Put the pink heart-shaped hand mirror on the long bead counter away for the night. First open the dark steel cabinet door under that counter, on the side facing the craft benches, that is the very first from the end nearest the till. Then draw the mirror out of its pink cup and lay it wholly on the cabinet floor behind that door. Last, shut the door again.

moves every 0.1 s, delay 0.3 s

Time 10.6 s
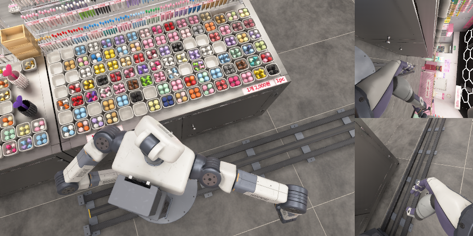C570 R621888284437561548577547543040t515520624i524574625m506574625r490540566l478539560e612772262 L481856322592462496473444421096t515512623i521394624m504394625r487393622l472396602e366817285

R493504508498500502500
R484507518495501505500
R475511529492502507500
R469513535491503508500
R463514539490504509500
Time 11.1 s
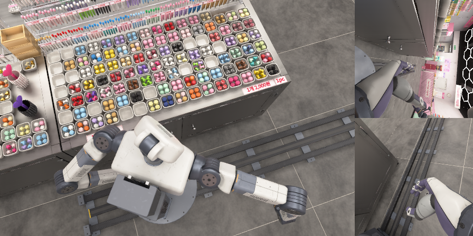C570 R619889285436561547576549542040t515520624i524574625m506574625r490540566l478539560e612772263 L481856322592462495473444421096t515512623i521394624m504394625r487393622l472396602e366817285

R459513542489506509500
R457511543490507508500
R456509542491508507500
R459507539492508506500
R461506535493508505500
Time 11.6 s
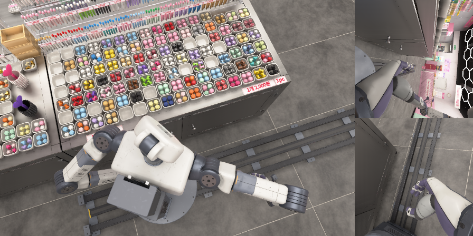C570 R604894302430558542571564528040t515520624i524574625m506574625r490540566l478539560e612772264 L481856322592462495473444421096t515512623i521394624m504394625r487393622l472396602e366817285

R460504534494509505500e479539465
R457502534495511505500e466554454
R455500536495513504500
R454499540495515503500
R453498539495516504500
